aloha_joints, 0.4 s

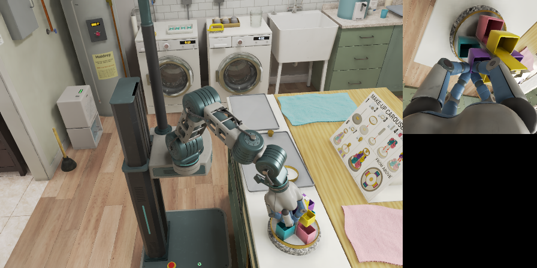R joints 88 -34 23 90 -24 54 -25, 404 -481 138, 30 -1 -95, 94 -14 30, 5, tips 0 -12 156, 14 0 157, 0 12 157, -8 0 156. Torso joints 583. Base. Camera 147 -1126 961, -1 81 -59, 100 -3 -5
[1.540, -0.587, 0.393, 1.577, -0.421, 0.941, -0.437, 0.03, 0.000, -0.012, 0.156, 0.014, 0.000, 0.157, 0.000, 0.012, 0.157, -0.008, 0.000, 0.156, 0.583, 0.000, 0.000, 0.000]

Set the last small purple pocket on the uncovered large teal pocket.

[1.555, -0.608, 0.386, 1.583, -0.411, 0.938, -0.423, 0.09, 0.000, -0.018, 0.156, 0.019, 0.000, 0.157, 0.000, 0.017, 0.157, -0.014, 0.000, 0.157, 0.583, 0.000, 0.000, 0.000]
